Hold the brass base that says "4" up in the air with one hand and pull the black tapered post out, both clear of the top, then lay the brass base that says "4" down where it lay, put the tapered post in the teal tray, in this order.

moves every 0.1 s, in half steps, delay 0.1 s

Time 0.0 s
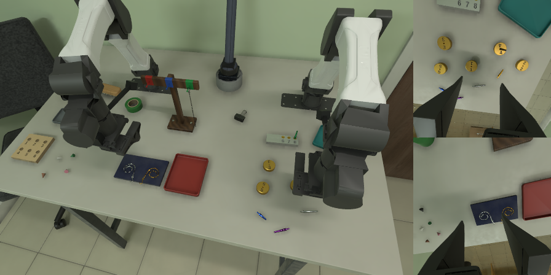C552 R431641361501600503597500476075 L555645328500600501597501476075

hold
L504498504502496500500
L510496510504490502496
L514494516506482502500
L518494522508474504500
L520492526510470504500
L522492528510466504496
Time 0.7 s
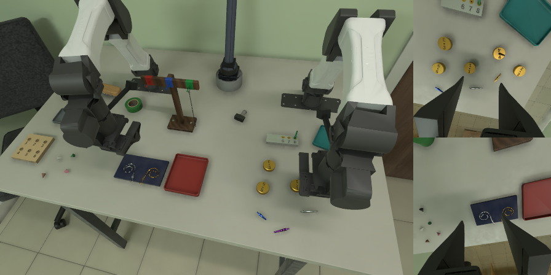C552 R431641361501600503597500476075 L558646330498600505599502486071

L522492528512462506500
L522494528512462506500
L520496524512462506500
L516500522512462504496
L514502520512462504500
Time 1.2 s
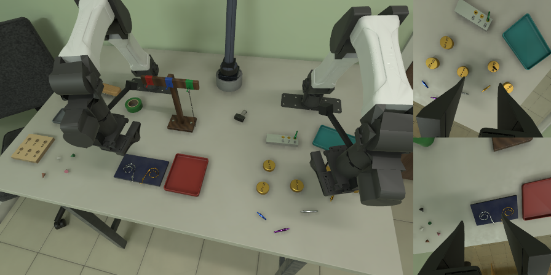C552 R431641361501600503597500476075 L563646335492599514599506516067

L512502520512462504500
L512504516512462506500
L510508512512462506497
L508512510514462506500
L506516508514462506500
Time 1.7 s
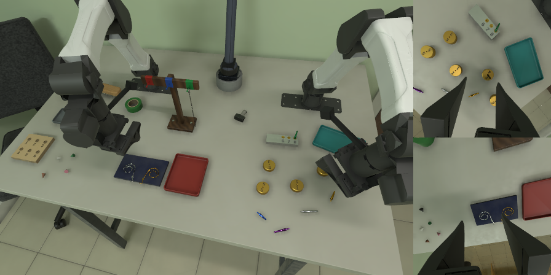C552 R431641361501600503597500476075 L566648338484597520590505544060

L504520508514462504500
L502522508514464504500
L500520506514468504500
L500518502510474504500
L500518502508480504500
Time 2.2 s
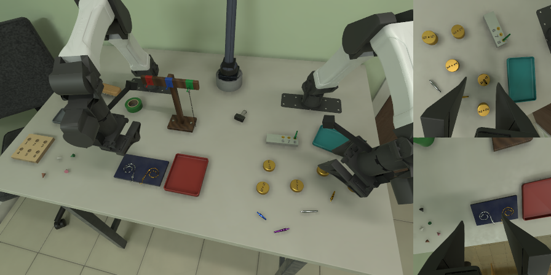C552 R431641361501600503597500476075 L568651340474593524571501571060

L500516502508484504500
L500512500506488502500
hold
hold
L500506502
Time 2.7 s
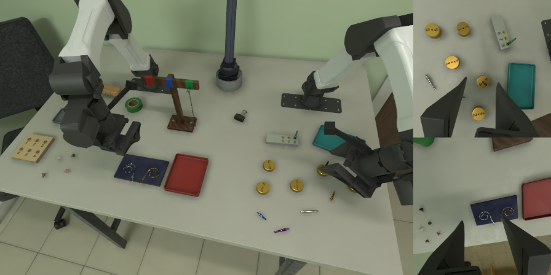C552 R431641361501600503597500476075 L568653341470592525563499578060

L512510508496500500500
L522518514492500498500
L518538514492500498500
L508556506492500498497
L502560500492500498500
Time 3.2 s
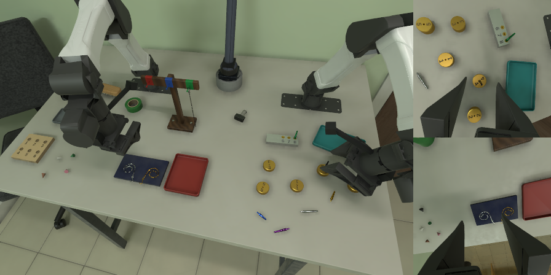C552 R431641361501600503597500476075 L570658343470593523563500578060

L502554500494500498497
L502544504
L502536506
L502524506
hold
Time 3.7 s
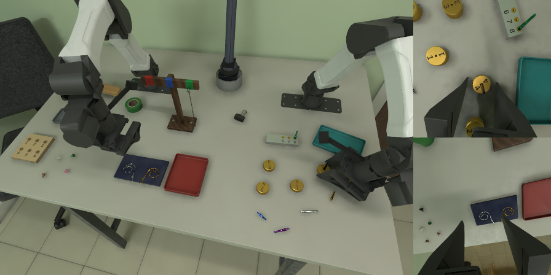C552 R431641361501600503597500476075 L571668343471594518563504578054

L502512504502500498460
L502512504502500498460
L504514504502500498466
hold
R500500498500500500495 L502510504502500500500
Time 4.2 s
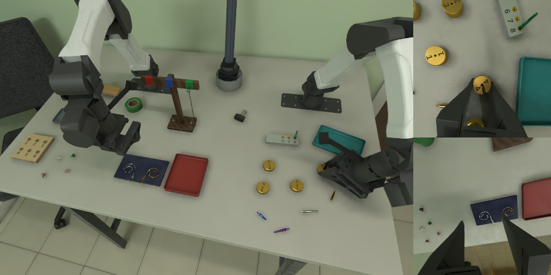C552 R431641361501600503597500476075 L571668343471594518563504578034

R502502484500500494500 L498490504496498502500
R504502466500502486494 L494466504490494506500
R508502448498504478500 L492438498480490510500
R512498440498506474495 L490416490472484514500
R520494436494506468500 L482406486468482516500
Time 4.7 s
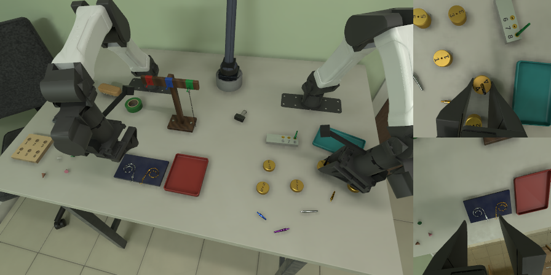C552 R432641354511599501596490474059 L570662343467594510559513580034

R532490440492508464494 L472406488466482516500
R546480468494508462500 L460410488464482518500
R560472496498508462495 L450412486464482520500
R568468518498506462500 L446418486464482520500
R572464528496508462495 L440426486464484520500
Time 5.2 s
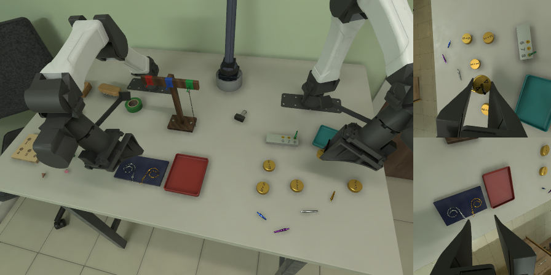C552 R441637345537593495588463470048 L563642339456588481545540580034

R578456528494508460500 L434436486462484518500
R580452520492508460494 L428442482462484518500
R576454510492506460500 L420450480462484518500
R572456500494506460495 L414454479460482518500
R568460486494508462500 L408460475460482518500
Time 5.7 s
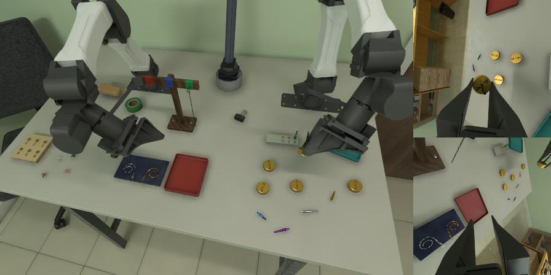C552 R460629350567574489567434467032 L545627335450569448525569568034

R564460476494508462494 L400462471460484518500
R562462470494506462500 L392470469462484518500
R562462466494506460500 L386476473464484520500
R564468468494506460500 L384482475468486520500
R564474472494506460500 L388484475470488518500
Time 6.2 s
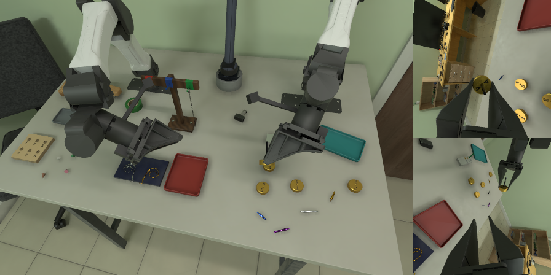C552 R475621342585548481540415467026 L520623328453544424504588548034

R560478478496506464500 L402480479472490516500
R556480482496504466500 L416478482474492516500
R550490488496502470500 L436476484480496514500
R542500494498502476500 L452476486486498512500
R532504496500502484500 L468472492488498510500
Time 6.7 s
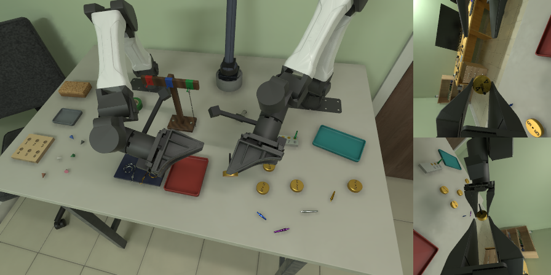C552 R489619335594523474514406468026 L501623324457528414495594533034

R522508496502502488500 L482470492490498510500
R512516498
L492470494
hold
R504516500
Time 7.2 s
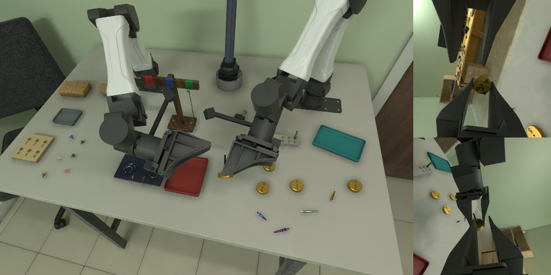C552 R492618335595516473507405469026 L499623323457526413494595531034

R506518500504500500495
R510524494504500498500
R514532488504500496495
R520536482504500494500
R526534480502500494500
R532532478502500492500
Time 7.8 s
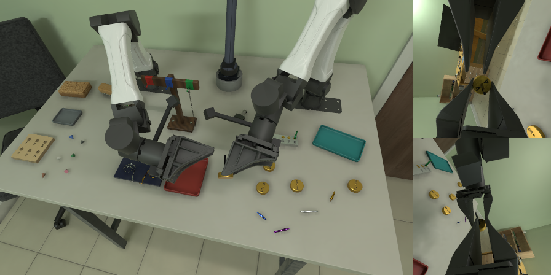C552 R494622333595513473504405468016 L499623323457526413494595531034

R534526478502500490500
R532518480502500490500
R528510486500500492484
R518504490500500496500
hold
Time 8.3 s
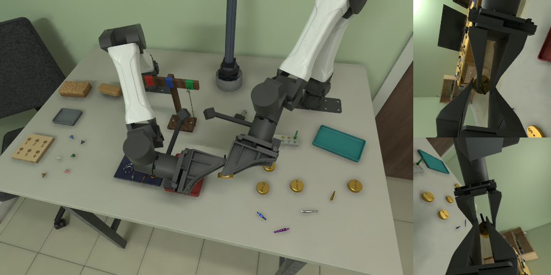C552 R500627329596508474498406466016 L499623323457526413494595531034

hold
R508504498 L492472494
R508498506500496500500 L498478488494498508500
R510492516498492498500 L502484482496496506500
R510490522498488498500 L506488480496496504500
R512490528498484498500 L508490476496494502500
R512488530496480496500 L510494474496492502500
R510486532494478496500 L514494472496490502500
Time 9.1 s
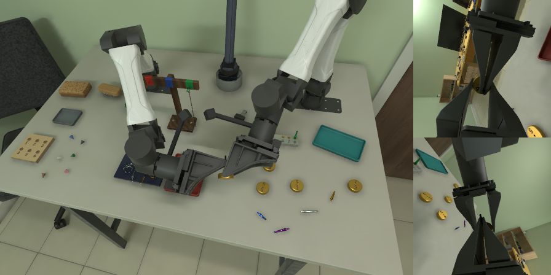C552 R501627329596507474498406466004 L499624322458526413494595532034

R512482538494474494500 L516494470496488500500
R512480542494472494500 L518492470
L518492470
hold
L520494472496486500500
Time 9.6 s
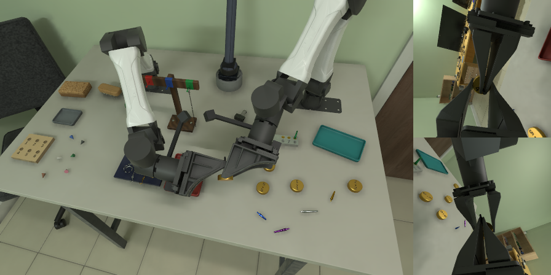C552 R501627329597506475497406466004 L499625322457526413494595531034

R514482542
hold
R508486524494484498500 L510488480
R502488512492490498500 L502480488496494504500
R504488508490494498500 L500470494494496506500
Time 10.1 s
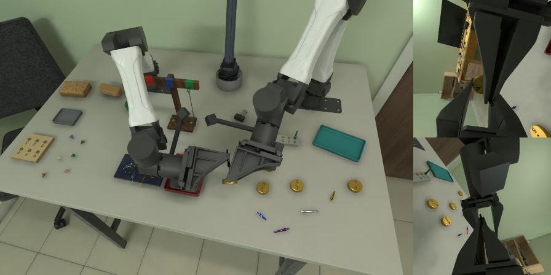C552 R502627333598505483499406467004 L501625320461526412494595531034

R506486510498496498500 L500468494494498508500
R508484514504496500500
R508484514502502502500
R506486512494506502500
R500492506494502500500
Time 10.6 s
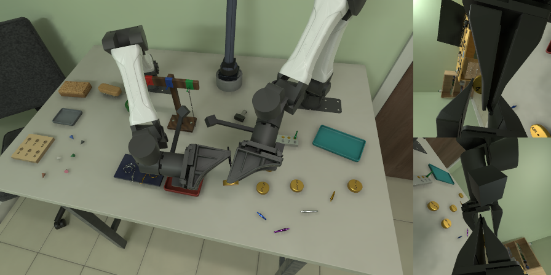C552 R503625334599505485499406467004 L502625319463527411494595531034

R496496502496496498500
R498496502498494498500
hold
hold
hold
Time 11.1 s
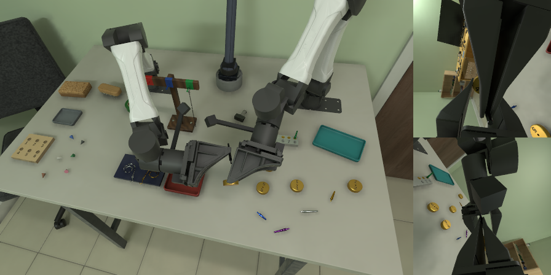C552 R503624335599504485499405469004 L502625319463527411494595531034

R484500504 L518470500
R470494514500498500500 L540474502492500506500
R474486532500494502500 L566486508498504502500
R492472544498490502500 L584498514506506498500
R514458544496482504500 L596498517514510494500
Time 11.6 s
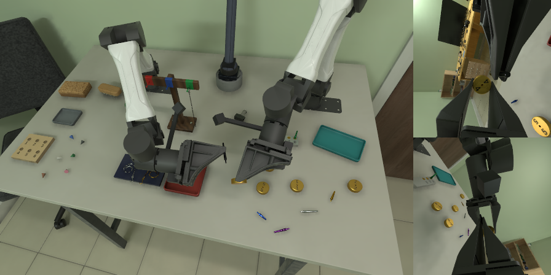C552 R500625337599505485500405468004 L507625320462526411494595531034

R530458538494476506500 L596498523520516492500
R546468534496474506500 L594502527526518490500
R550480532500476506500 L586510529528518488500
R550482530500478506500 L582508526528518488500
R550484526500482506500 L580504524526518488500
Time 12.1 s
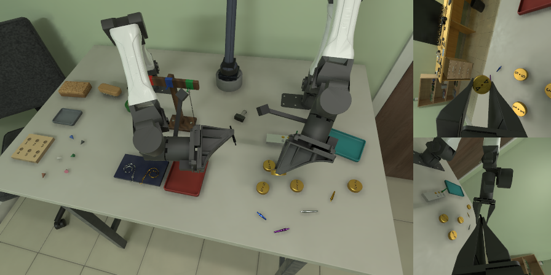C552 R507619346599510502510406469004 L532631327456551426509584553034

R552488522500486504500 L578502522526518490500
R552492520502488504500 L576504522528518490500
R554492518502492504500 L572510522530518490500
R552490518 L566512524532518490500
R544488516500498502500 L560516522532518488500
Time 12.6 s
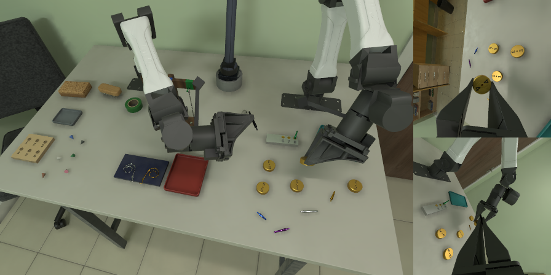C552 R517614352598513514517406471004 L550636333454572448526567570034

R536484512498498500500 L554518520532518488500
R522484508 L548520516532516488500
L540522514534516488500
L532526516534518488500
R504492498 L526530516534520490500
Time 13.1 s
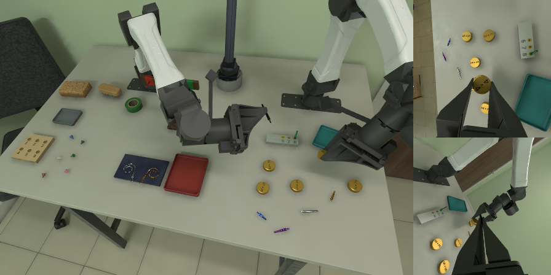C552 R525612355598514516518406471004 L565644339459589482546537581034

L520536514534520488500
L514542510534518488500
L506556510530516490500
L498568510524512494500
L496568508514508496500
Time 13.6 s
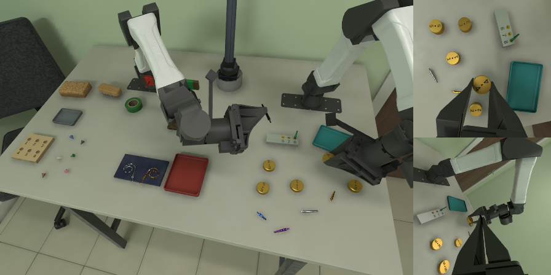C552 R525612355598514516518406471004 L570655342469594513560509579034

L498562504
L498550508
L498536510506502502518
L498520508
hold
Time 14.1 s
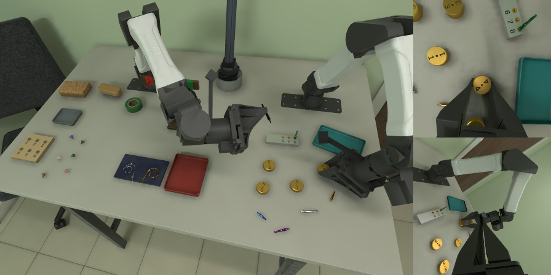C552 R525612355598514516518406471004 L570668342471594518563504578038

hold
L498502504502500500500
L498482500500500500500
L498456496498500500500
L494426496492500502500
L488402498488502506500
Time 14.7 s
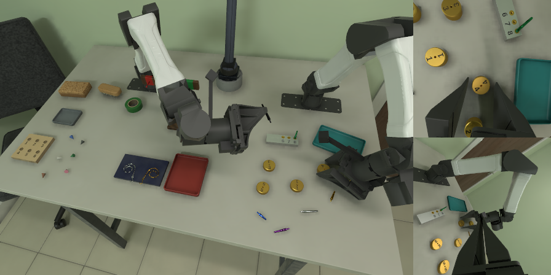C552 R525612355598514516518406471004 L570667343471594520563503578052

L476388502482504512500
L464384506478508516497
L454384510472510520500
L446386514470510522494
L440388518468508524500
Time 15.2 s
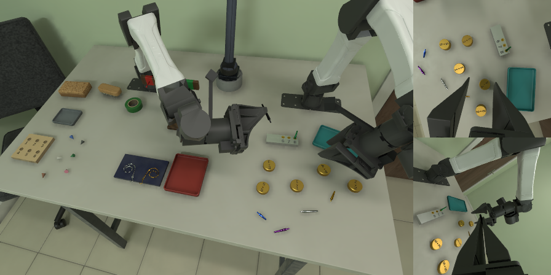C552 R525612355598514516518406471004 L564641344462592508565520574049

L434392522466508526494
L432398520466508526500
L432406516466508526494
L432420514468508524500
L432436514470508522494
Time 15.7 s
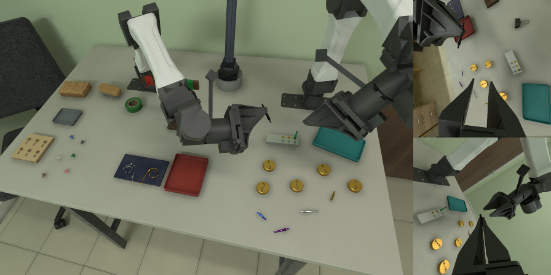C552 R525612355598514516518406471004 L550619348445583491562548562031

L432456510478508518500
L438478506486506512500
L452496500492502506500
L468508498
L484510500
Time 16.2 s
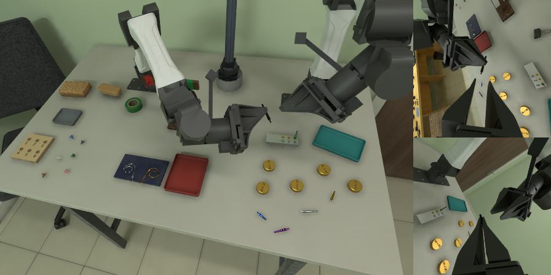C552 R525612355598514516518406471004 L533607350433571479557567548025

hold
L498500502
hold
L498502500498500500496
L492512498500502502500
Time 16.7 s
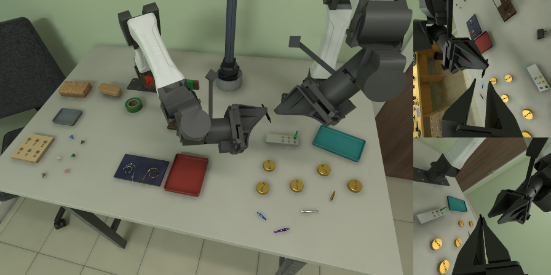C552 R525612355598514516518406471004 L531609350433571479556567548025

L486524498504502504497
L478530498506502506500
L472534496504504506500
L474530496
L480522498
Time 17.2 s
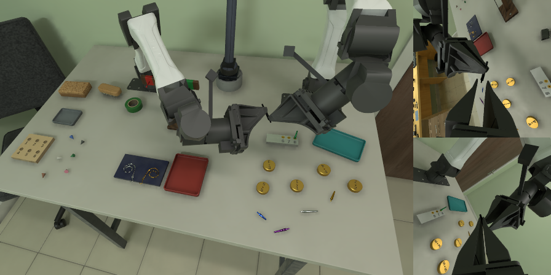C552 R525612355598514516518406471004 L528613349430569481555569547018

L488514500
L494510500504500502500
hold
L498506500502502500482
hold
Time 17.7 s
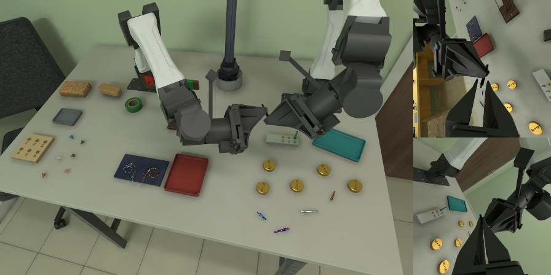C552 R525612355598514516518406471004 L526615349429568481555569547018

L498506500502500500500
hold
hold
hold
R504492498496502498514
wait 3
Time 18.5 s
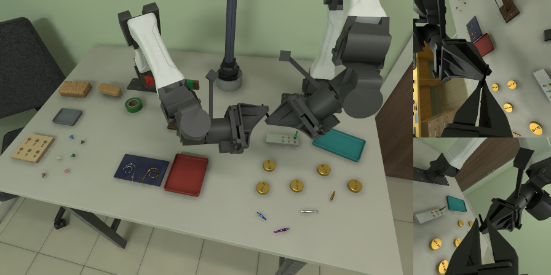C552 R526612355598514515518406471018 L525615349429568482555569547005

R492492498500500500500 L506498502502500500500
R472488496 L518486506498500500500
R452476496498498500509 L538480510498500498500
R434460492 L560482512496496490500
R428450488496500498524 L574490514498492480500
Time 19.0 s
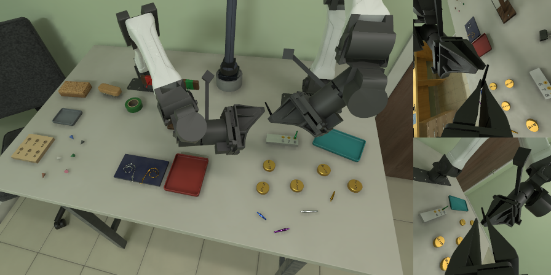C552 R523612354598514516519406470018 L528615350430569482555569547005

R434452488498500498500 L578502516498490472500
R446456492498498496522 L578516516502490466500
R460460494498498496500 L578528518504488462500
R476474494 L578532520506488462500
R488494494 L576534520504488462500
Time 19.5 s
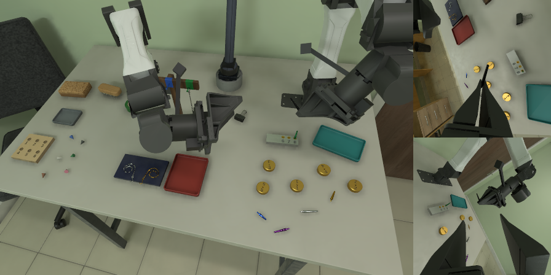C552 R508604352598514516519406470070 L546617353447583480565554553005

L576538520504488462500
R498508496 L576542520504488462500
L576544518504488462500
L572546518504488462500
L568544516504488462500
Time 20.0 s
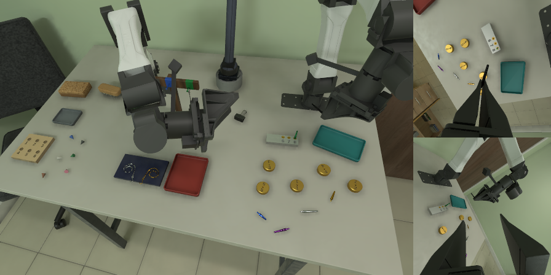C552 R506602352598514516518406470070 L565627357479595479573530561005

L562544516504486462500
L560544514504486462500
L558548512504486462500
L554554510504488462500
L546562510506490464500
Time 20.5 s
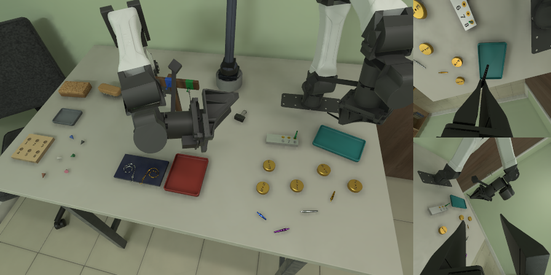C552 R506602352598514516518406470070 L582639360516597483571501570005

L538566510506490468500
L530566506506492476500
L520560504504494484500
L510548502504498490500
L504534502
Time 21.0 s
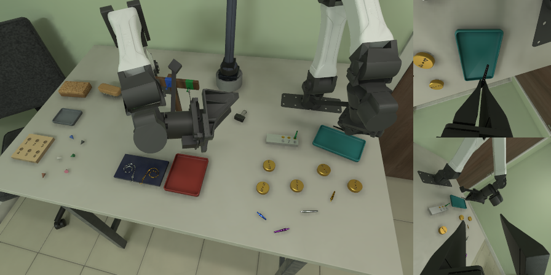C552 R506602352598514516518406470070 L591653362540591488563482575005

L502520502
hold
hold
hold
L508516504
L514530504502500498500
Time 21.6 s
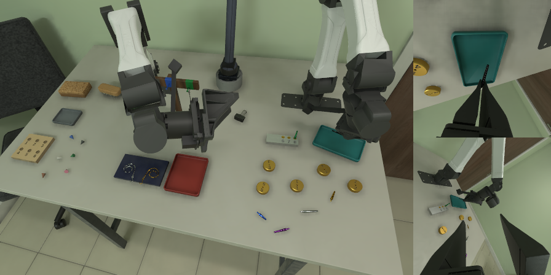C552 R506602352598514516518406470070 L591657362541590489563480575005

L512538504
L508536502
L504528502
L502522504502498498511
hold
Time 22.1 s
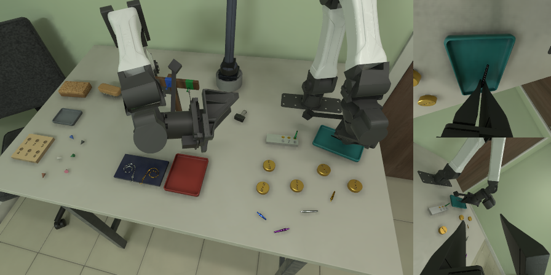C552 R506602352598514516518406470070 L593664362541590489563480575005

hold
hold
L500506500
L498490496498500500500
L496470492496500500508
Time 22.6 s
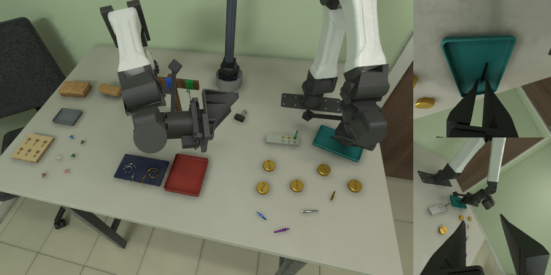C552 R506602352598514516518406470070 L593665362542590490563479575016

L496450486
L494436478494500500516
L492430474496500500500
L490432470500500500515
L492440468
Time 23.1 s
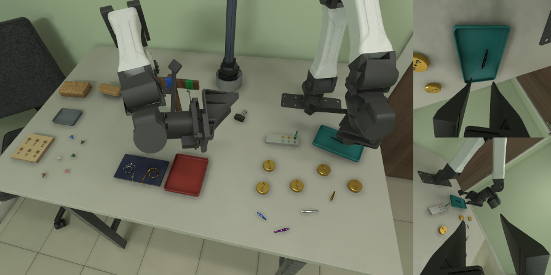C552 R506602352598514516518406470070 L592654360542590489563480575039

L492454470502500500516
L494466476
L496474480
L498484486
hold
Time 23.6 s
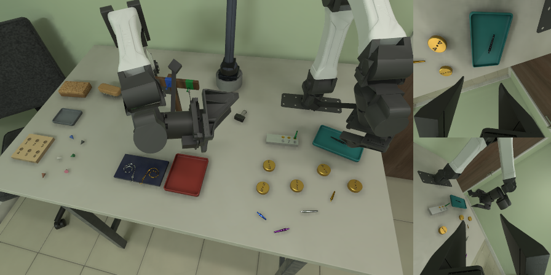C552 R506602352598514516518406470070 L590644353542590489563480575070

hold
hold
hold
hold
hold
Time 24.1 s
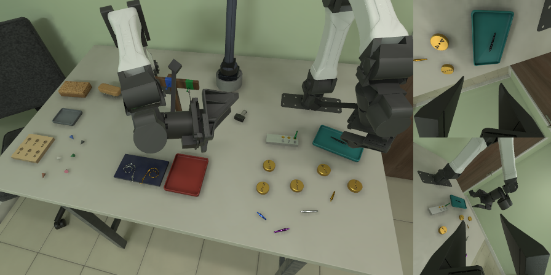C552 R506602352598514516518406470070 L590643352542590489563480575070

hold
hold
hold
hold
hold
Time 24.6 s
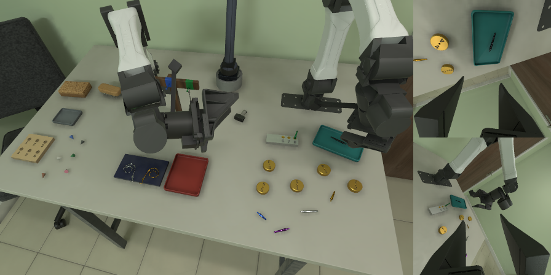C552 R506602352598514516518406470070 L590643352542590489563480575070

done
